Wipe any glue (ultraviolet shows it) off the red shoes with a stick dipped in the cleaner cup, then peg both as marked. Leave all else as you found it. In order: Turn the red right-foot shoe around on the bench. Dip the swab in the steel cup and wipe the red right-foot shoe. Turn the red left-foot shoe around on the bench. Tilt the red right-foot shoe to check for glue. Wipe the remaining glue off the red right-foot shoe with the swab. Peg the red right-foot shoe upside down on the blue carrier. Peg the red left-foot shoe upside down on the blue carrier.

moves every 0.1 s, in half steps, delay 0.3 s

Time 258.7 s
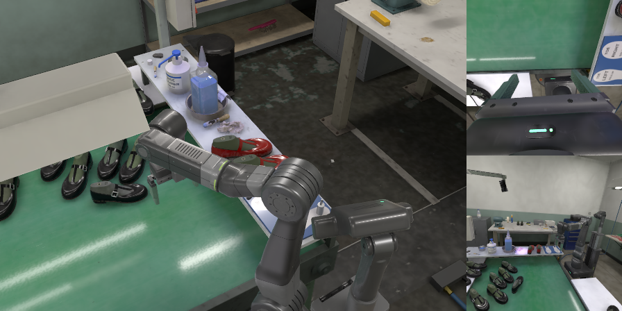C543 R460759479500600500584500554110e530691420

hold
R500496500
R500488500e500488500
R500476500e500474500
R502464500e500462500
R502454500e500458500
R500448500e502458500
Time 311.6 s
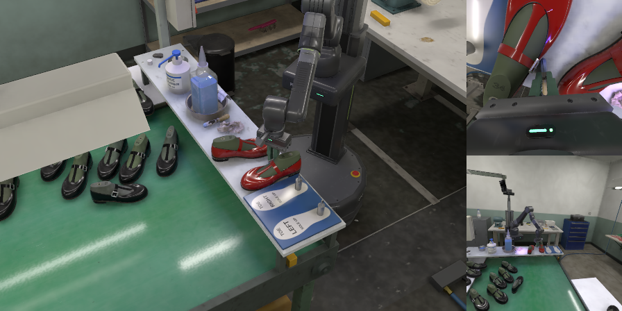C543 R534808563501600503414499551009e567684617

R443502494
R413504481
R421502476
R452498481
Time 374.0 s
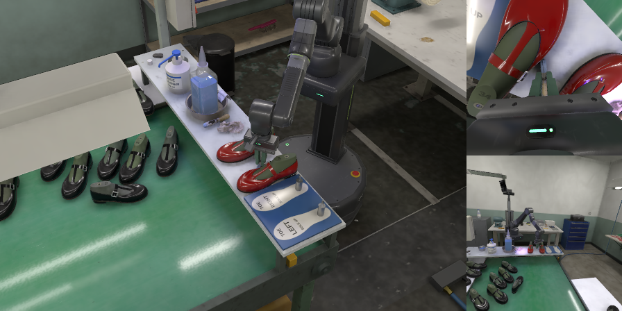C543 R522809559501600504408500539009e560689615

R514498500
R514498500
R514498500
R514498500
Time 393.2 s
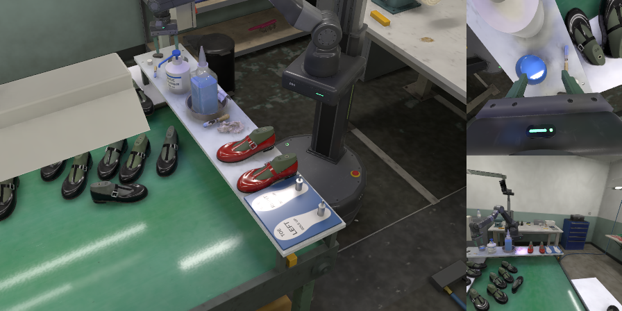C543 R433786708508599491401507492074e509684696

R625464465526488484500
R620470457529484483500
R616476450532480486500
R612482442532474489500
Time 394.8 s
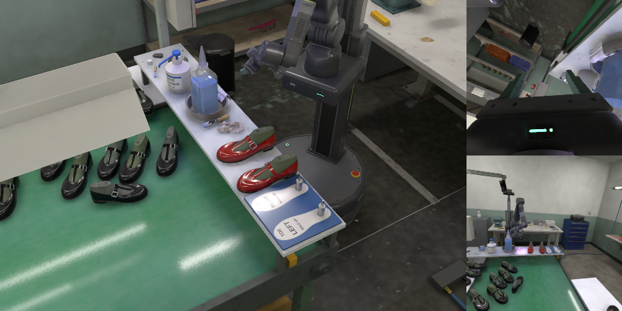C543 R516773656462558572444547432088e568660650

R554518389508440520500
R554522384501444520500
R554524381493448520500
R553526379489452516500
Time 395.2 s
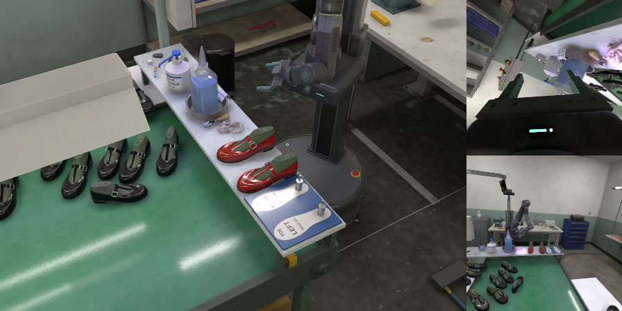C543 R528776634425542550472548417088e584666635

R552528378484456513500
R551532379478460511500
R549532378476464510500
R546534376474468506500
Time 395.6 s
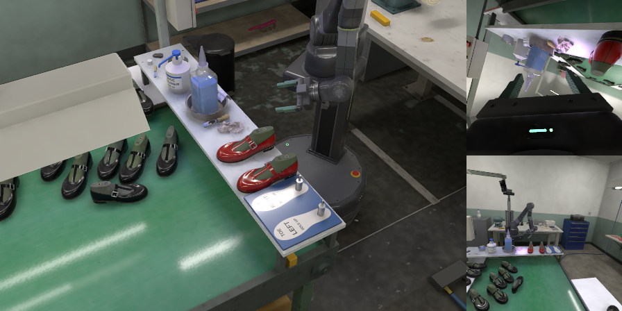C543 R540781608407533516498540408088e597675624

R543536376472470505500
R538540380469470503500
R533542384470472501500
R521540397473478500500
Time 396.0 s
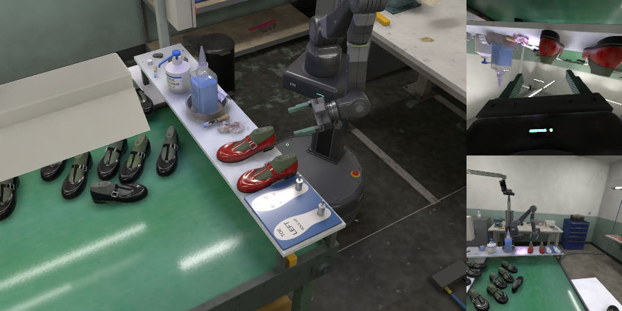C543 R551788581405527487520523405088e604685614

R510538416477484498500
R495532445484490499500
R486524468488494499500
R488514486
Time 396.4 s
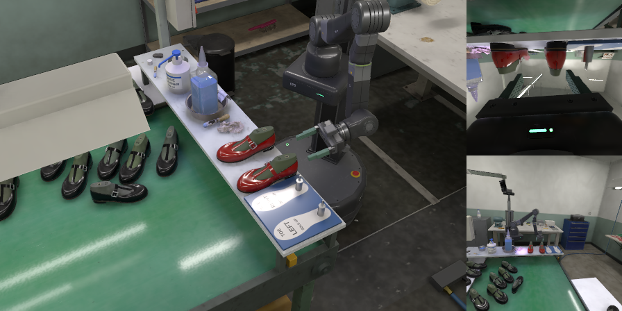C543 R557797559409522466536505407088e604697605

hold
hold
hold
hold
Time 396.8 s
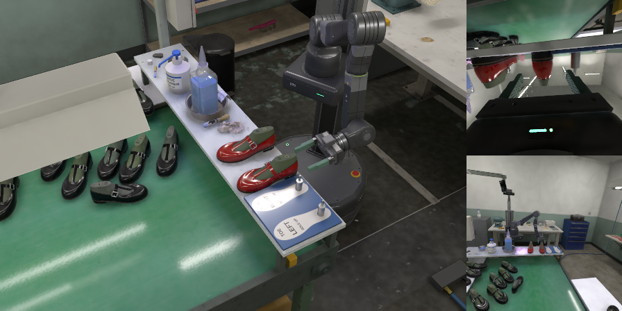C543 R556801555410521462538500408088e602702602

hold
R495498504
hold
hold
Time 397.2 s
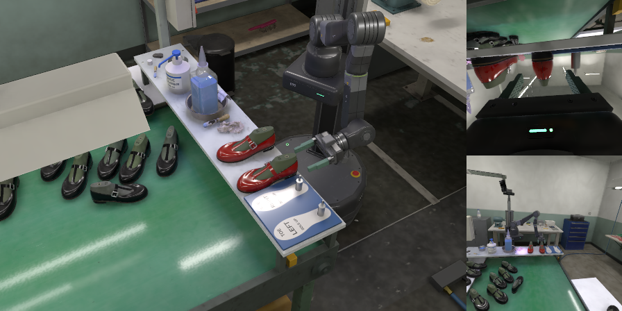C543 R555801555410521462538500408088e602702602

hold
R488500499
R475504494
R456508489
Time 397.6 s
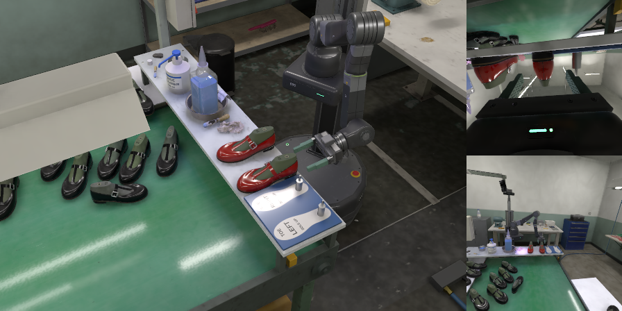C543 R555801555410521463538500408088e601702602

R445510484
R442512481
R447510482
R455508483
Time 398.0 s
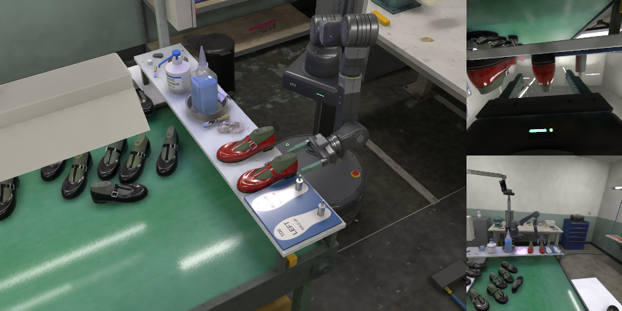C543 R547802552410521463538500408088e594704600

R463506486
R470506491
R476504493
R485500497
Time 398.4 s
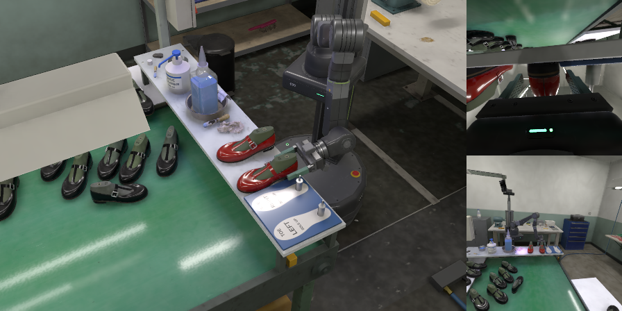C543 R537805548410521463538500408088e585707598

hold
R500498503
R500498503500500500460
R500498503500500500460
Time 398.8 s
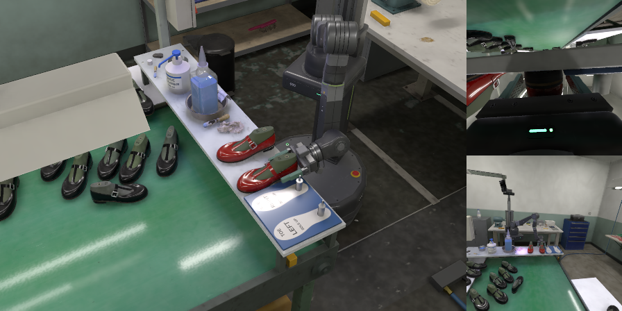C543 R533805547410521463538500408088e582708598

R499498502500500500460
R499498502500500500460
R500498503500500500460
R499498504500500500490
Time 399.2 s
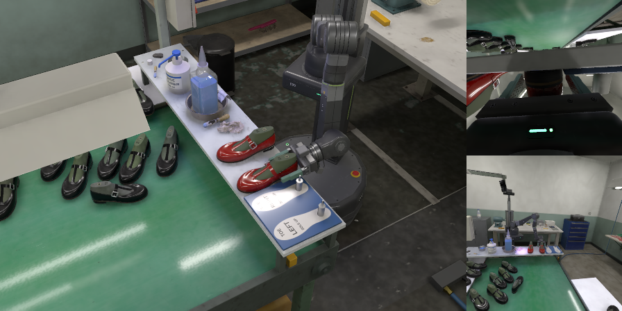C543 R533805547410521463538500408065e582708598

R499498504500500500490
R500498503500500500490
hold
hold
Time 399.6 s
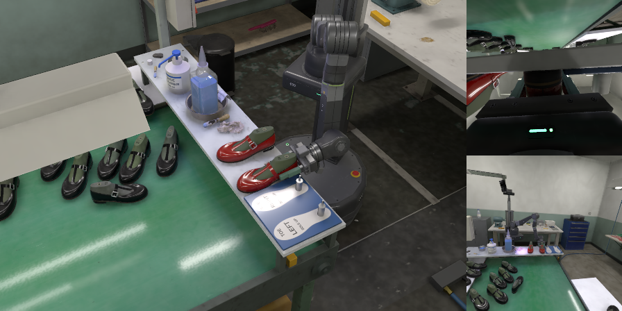C543 R533805547410521462538500408060e582707598

hold
hold
hold
hold
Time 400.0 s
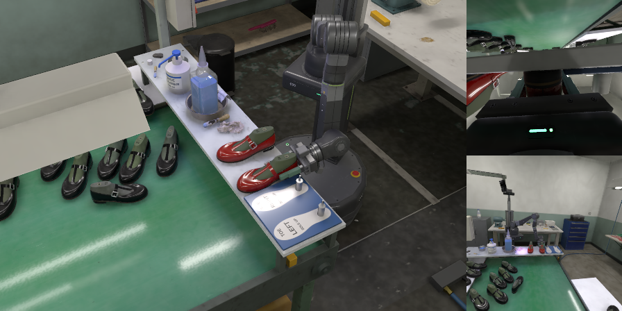C543 R533805547410521462538500408060e582708598

hold
hold
R502484504
R502466504
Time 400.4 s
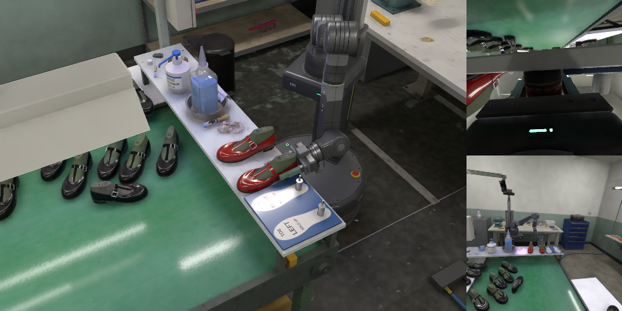C543 R533805547410521462538500408060e582708598

R498438506497500500500
R491418513495502504500
R474408533501504506500
R457412558510506507500
